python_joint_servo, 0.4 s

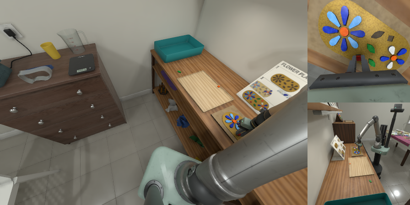R joints 18 20 -18 126 10 35 -33, 369 -222 39, 0 0 -100, -19 -98 0, 14. Torso joints 420. Base. Camera -1 177 640, 52 21 -82, 38 -93 0
arm.servo_j([0.311, 0.350, -0.319, 2.202, 0.181, 0.612, -0.568])
arm.gripper.move(0.014)
torso.move(0.420)
base.move(0.000, 0.000, 0.000)

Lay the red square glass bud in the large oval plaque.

arm.servo_j([0.318, 0.372, -0.310, 2.205, 0.193, 0.588, -0.577])
arm.gripper.move(0.010)
